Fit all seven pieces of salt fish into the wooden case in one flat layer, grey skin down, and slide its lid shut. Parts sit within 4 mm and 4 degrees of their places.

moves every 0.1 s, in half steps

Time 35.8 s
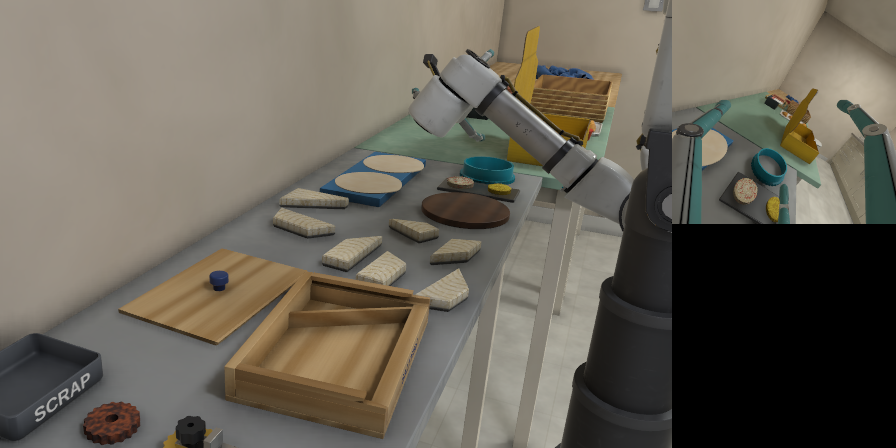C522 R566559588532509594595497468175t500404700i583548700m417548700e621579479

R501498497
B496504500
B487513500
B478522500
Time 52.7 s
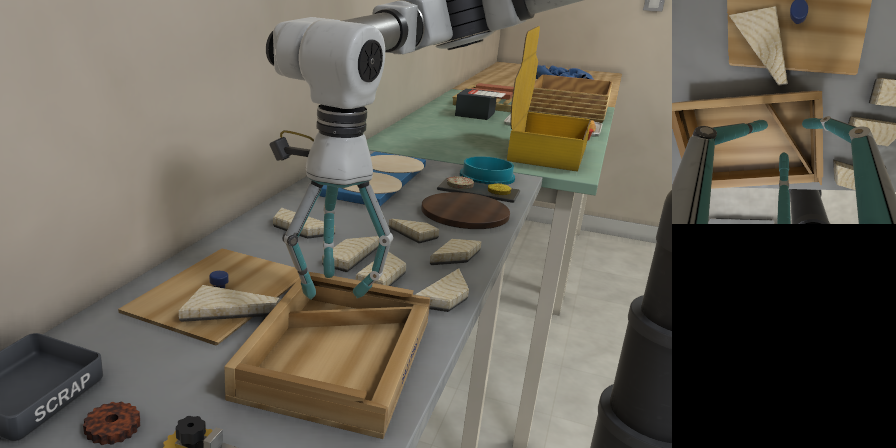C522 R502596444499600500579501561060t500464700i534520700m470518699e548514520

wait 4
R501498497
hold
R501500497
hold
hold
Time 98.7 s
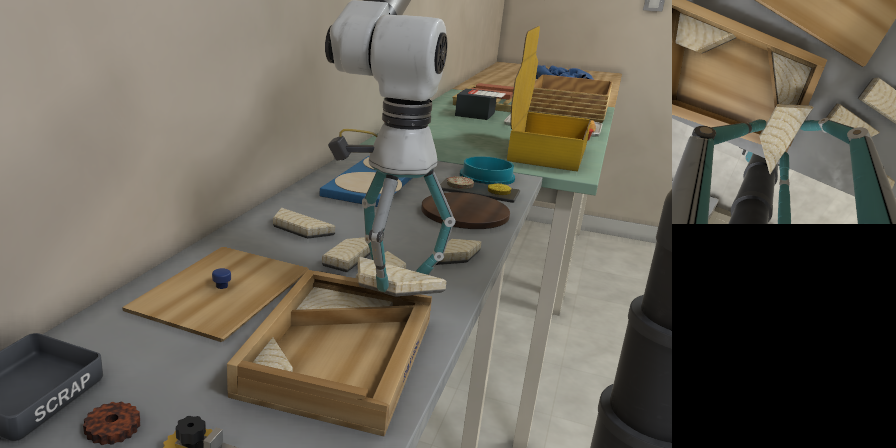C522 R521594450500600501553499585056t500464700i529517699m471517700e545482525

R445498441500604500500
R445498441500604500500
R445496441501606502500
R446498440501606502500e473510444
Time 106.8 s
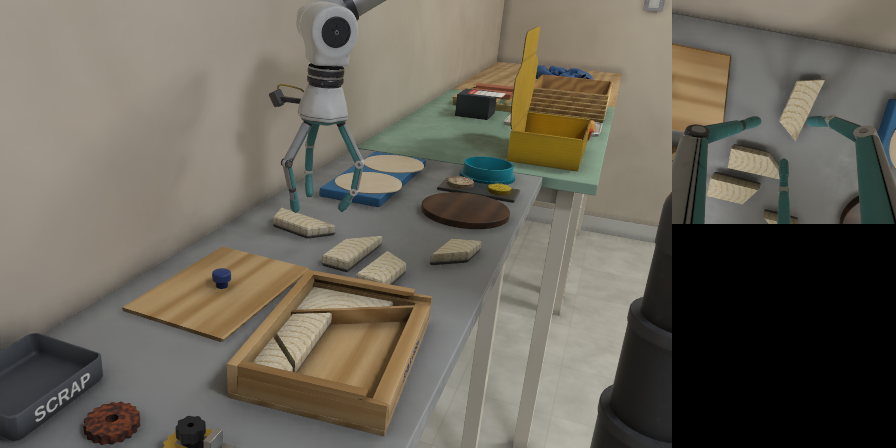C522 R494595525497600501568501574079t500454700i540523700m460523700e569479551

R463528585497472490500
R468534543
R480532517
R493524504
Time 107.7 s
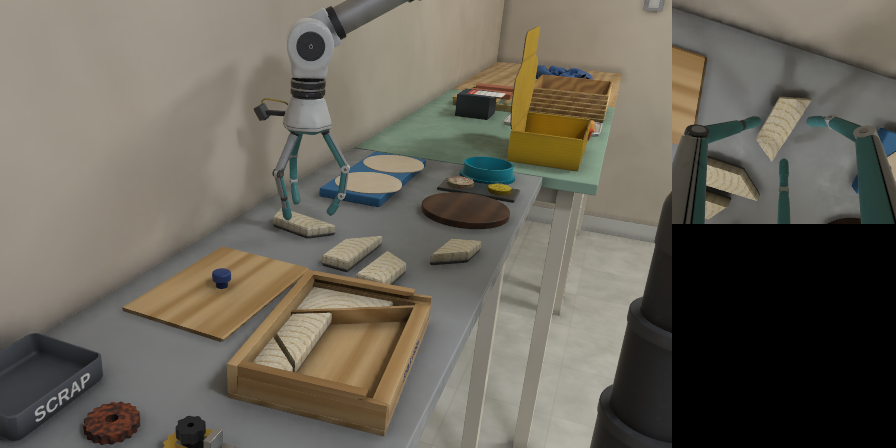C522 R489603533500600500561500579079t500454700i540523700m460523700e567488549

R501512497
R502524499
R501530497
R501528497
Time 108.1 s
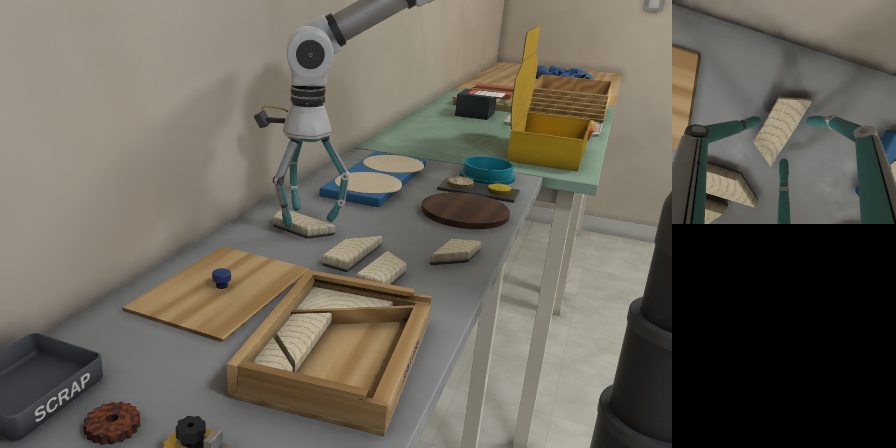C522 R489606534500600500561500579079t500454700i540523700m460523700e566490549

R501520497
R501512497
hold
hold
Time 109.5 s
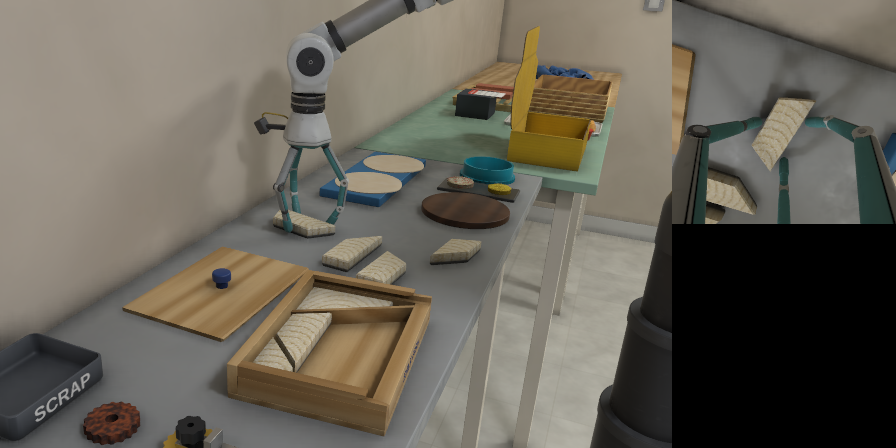C522 R489609533500600500561500579068t500458700i534520700m465520700e566492548

hold
Rt500504500i495497500
Rt500506500i495495499m505496499
Rt500508500i494493499m506495499
Rt500509499i493492498m507493498
Rt500510498i492491498m507492498
Rt500511497i492490497m507491497
Rt500512497i492490497
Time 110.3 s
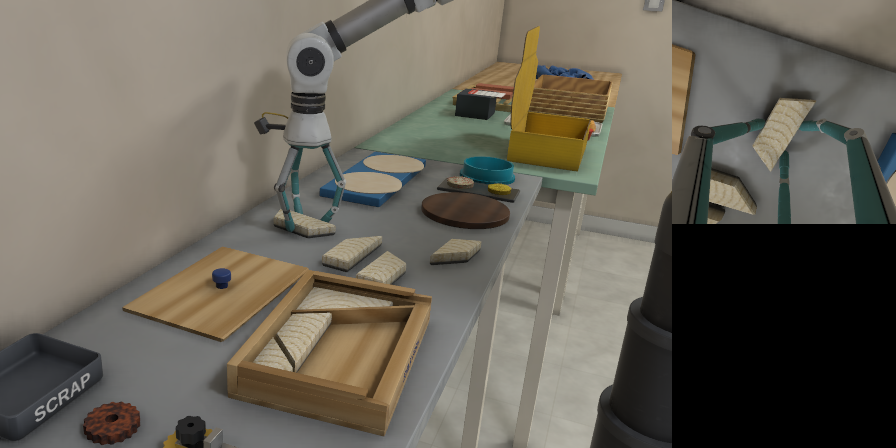C522 R489609533500600500561500579054t500461699i527516700m473515699e566492548

hold
hold
R501478497
R503456496
R508422494
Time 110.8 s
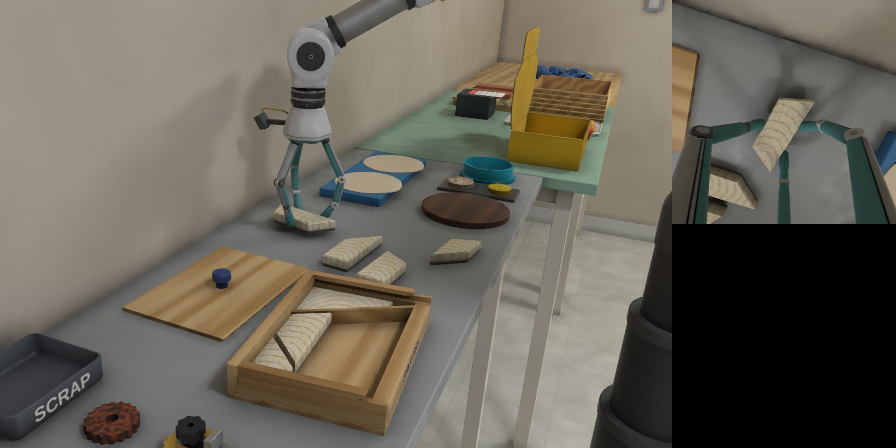C522 R489605533500600500561500579054t500461699i527516699m474515699e566490549

R519402484500502500500
R536416448500514500500
R550448405500526500500
R553478367499540498500e491462491
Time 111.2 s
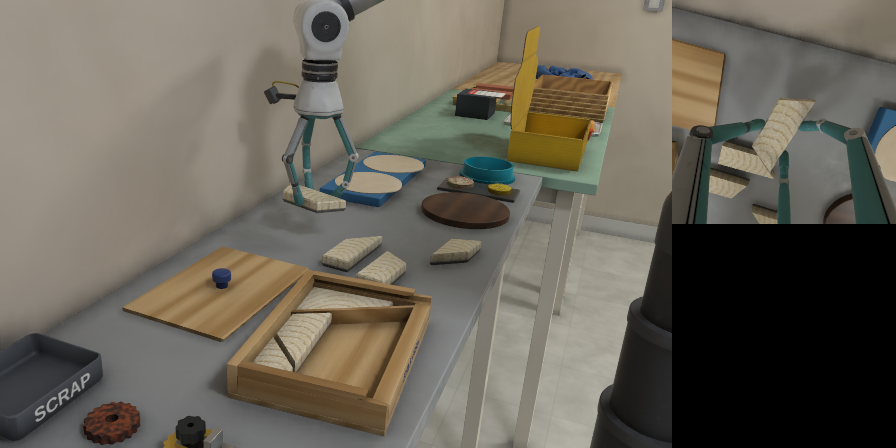C522 R495594524499600500568500574054t500461699i527516699m474515699e570481552

R546492346499550498500
R539496336499556498500
R536496333499558498500
R535498336499558498500
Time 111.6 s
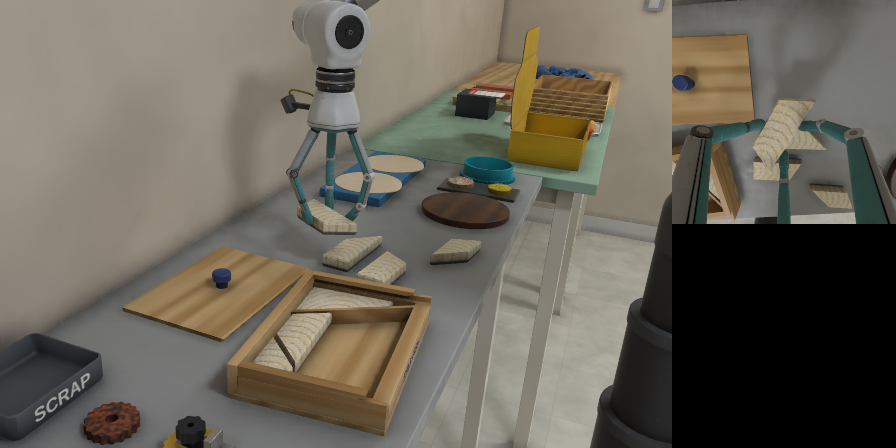C522 R501593499500600500586500550054t500461699i527516699m474515699e563476546

R535498336500558500500
R536498333499560498500e433486427
R536498333499560498500
R534498334499560498500
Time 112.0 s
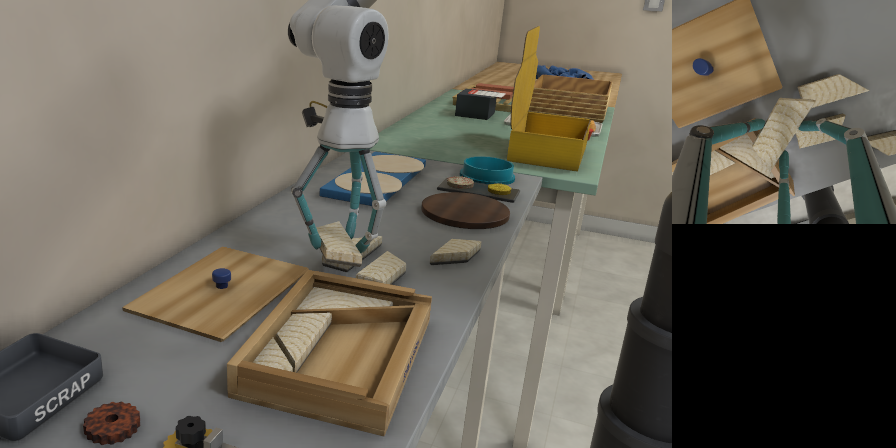C522 R506593472501600500598499520054t500461699i527516699m474515699e552474534

R534498334500558500500
R535498336500558500500
R534498339500556500500
R532498353498552501500
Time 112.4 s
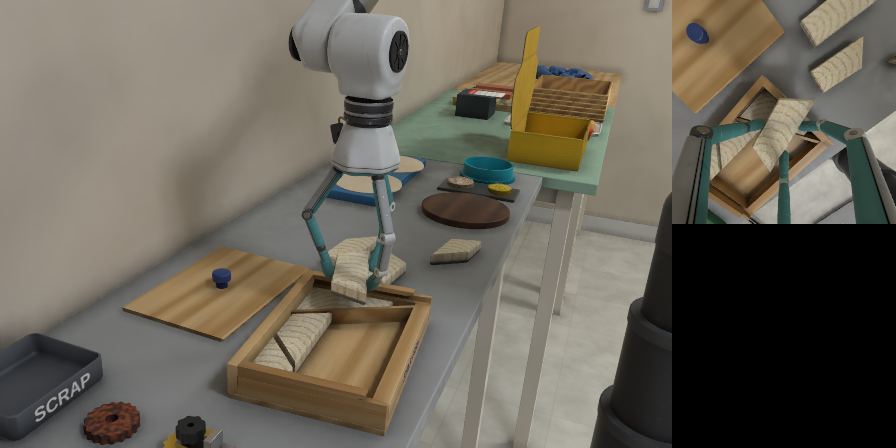C522 R511593446501600500599499488054t500461699i527516699m474515699e541473517

R528500375498544501500
R520504411498532501500
R514508443499520498500
R507508470499512498500
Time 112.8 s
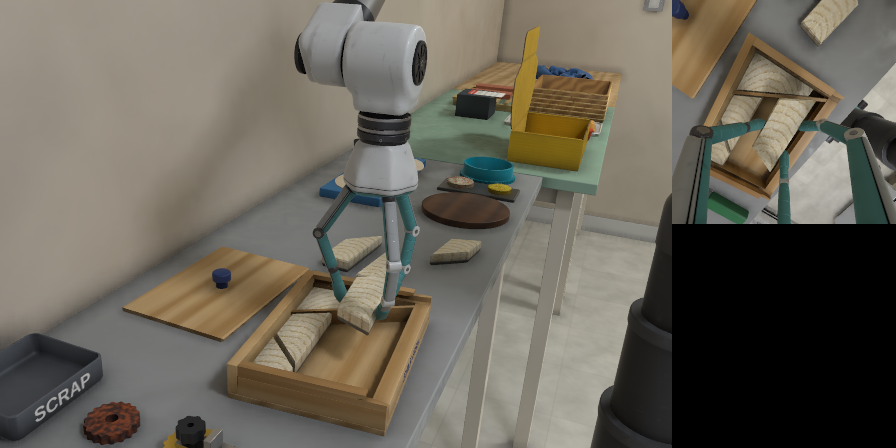C522 R515595432501600500596499471054t500461699i527516699m474515699e536474505

R503508487
R502504495
hold
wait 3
R501498497501500502500
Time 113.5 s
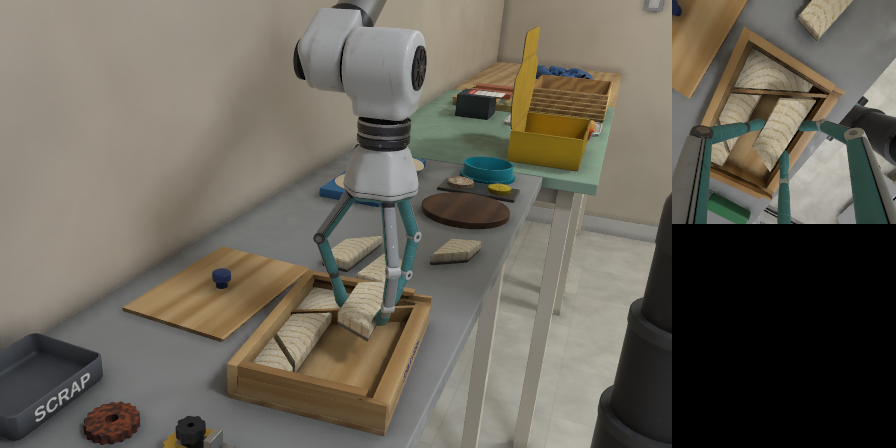C522 R515596431501600499595499469054t500461699i527516699m474515699e535476504

R501500497e498496492
hold
hold
hold
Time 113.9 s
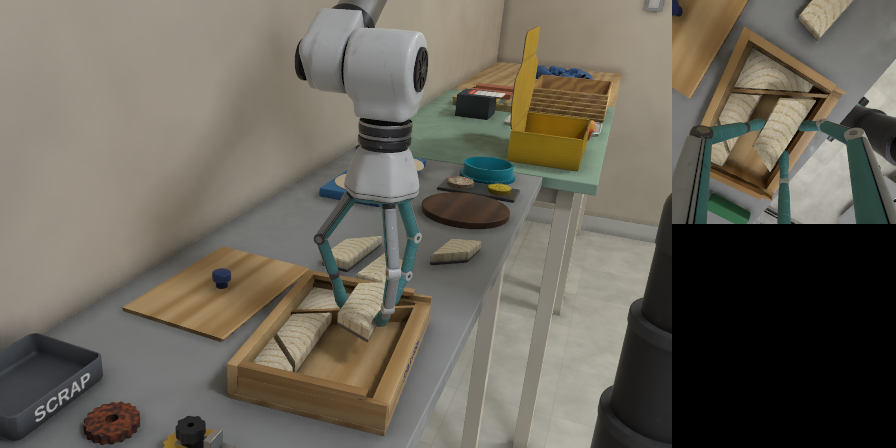C522 R515596431501600499595499469054t500461699i527516699m474515699e535475503

hold
R501512497504500500500
R500528496506500499500
R500540496
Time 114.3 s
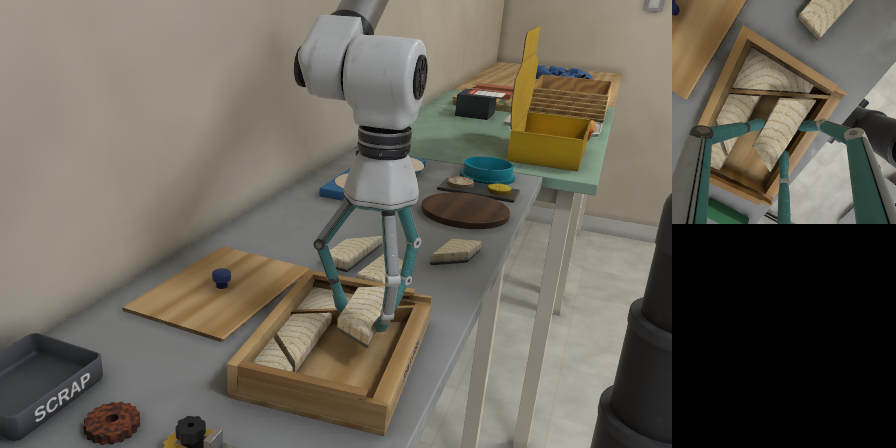C522 R515599431501600501595500469054t500461699i527516699m474515699e535476502

R500542496
R501538497
R501532497501500502500
R501524497
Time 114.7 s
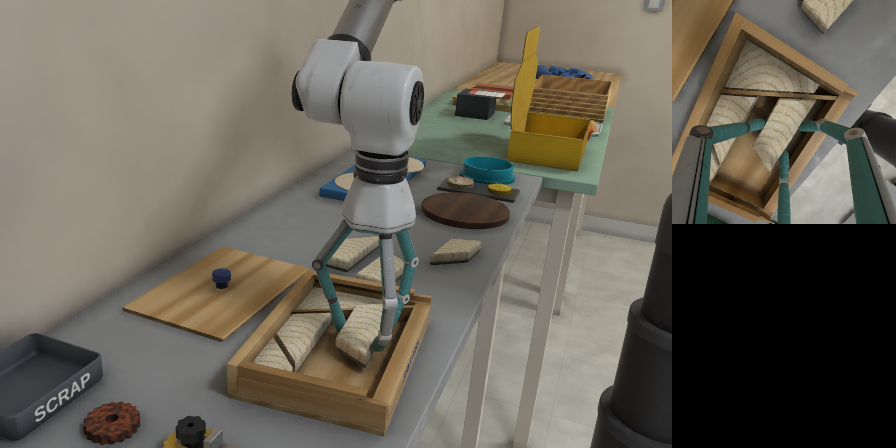C522 R514605431501600502595500469054t500461699i527516699m474515699e534480499

R501514497
R501506497
hold
hold
hold
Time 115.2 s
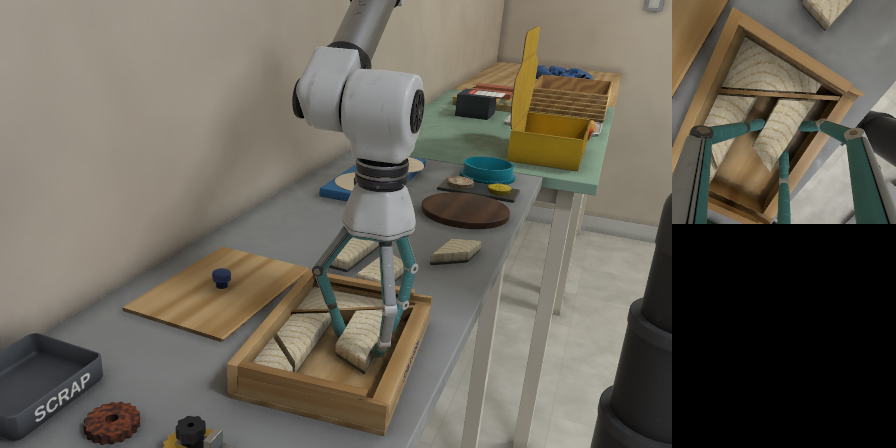C522 R514606431501600502595500469054t500461699i527516699m474515699e533482499

Rt500498500i513507500m487507500
Rt500497501i519511500m481511500
Rt500496501i520511500m480511500
Rt500498500i510506499
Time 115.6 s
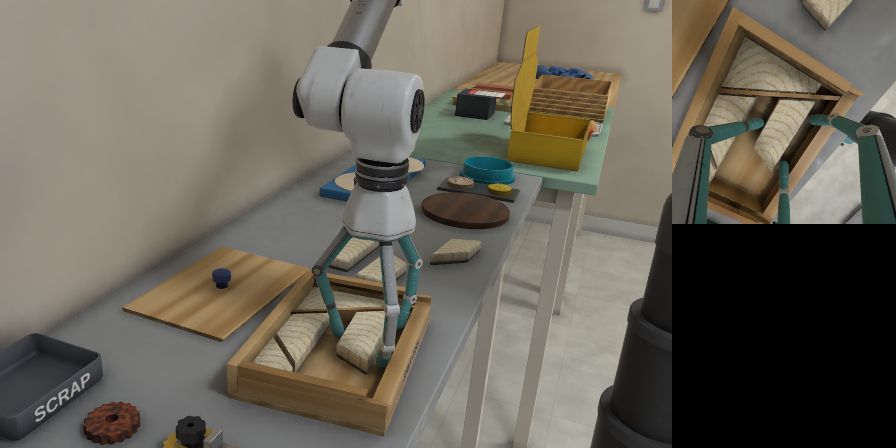C522 R514606431501600502595500469085t500458700i545526699m455526699e533482499

Rt500501500i498499500m502499500
Ri493496500m507496500
Rt500502500
Ri496498500m504498500
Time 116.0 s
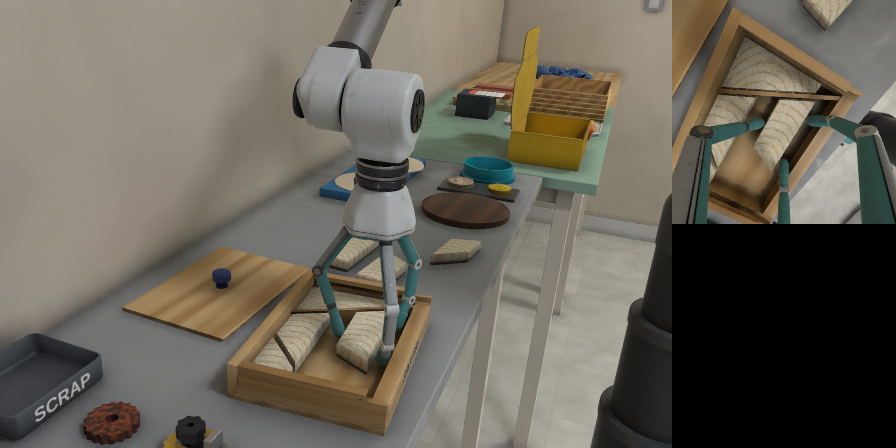C522 R514606431501600502595500469075t500459700i540523699m460523699e533482499

hold
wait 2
R497496499496500488500
R494492501493500477500
R486486503488502459500
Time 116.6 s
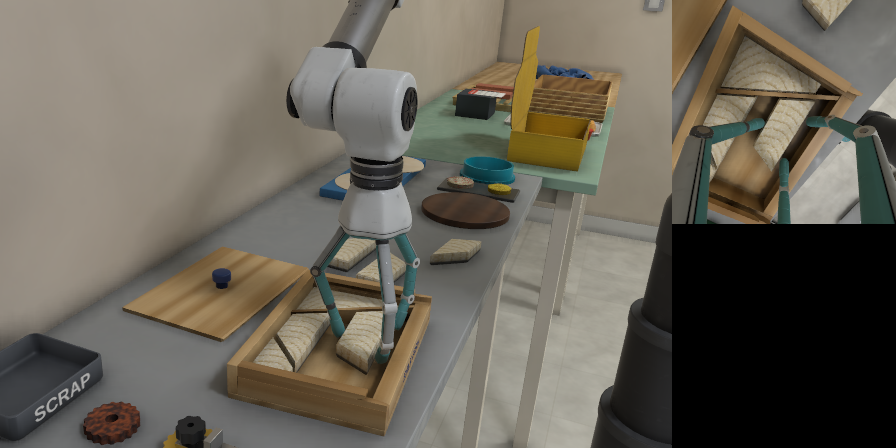C522 R514606431505600501595495469074t500460700i539523699m461523699e534484500

R485484506484500447500
R499484507484500452500
R517488507487500466500
R530492507
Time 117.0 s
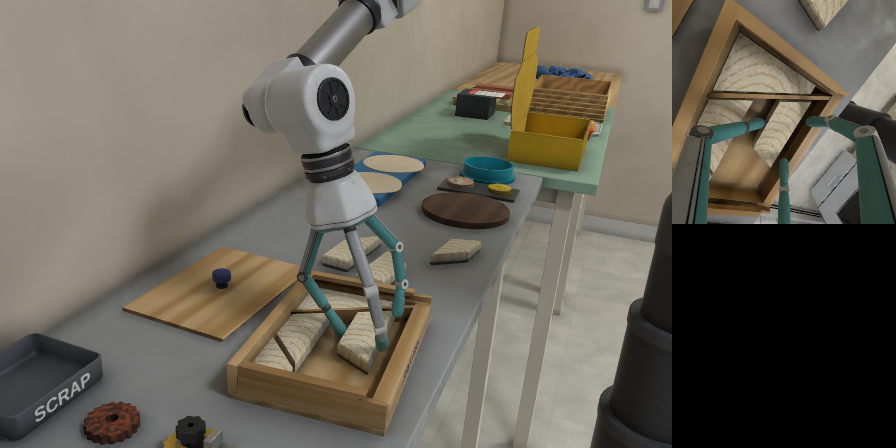C522 R515604432530595493590469470074t500459700i539523699m461523699e536494504

R532496506
R527498504t500502499
R517498502
Rt500503499
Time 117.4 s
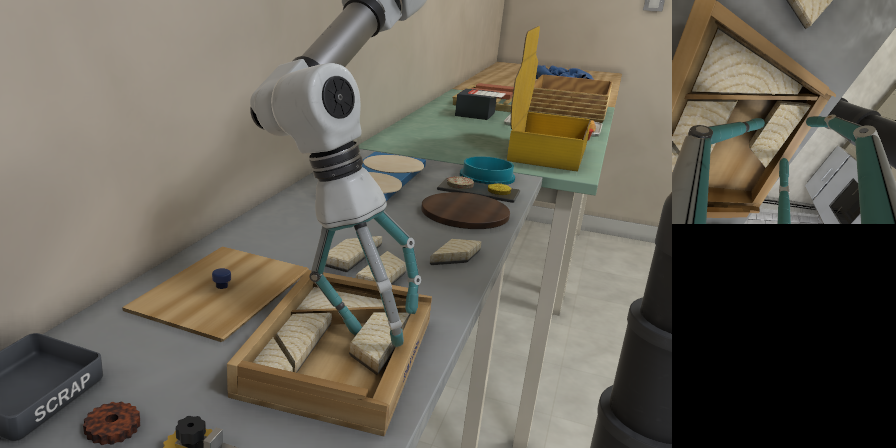C522 R519603433533594492589466471074t500460699i539523699m461523699e537494507

Rt500503499
Rt500503500
Rt500501501
Rt500499502
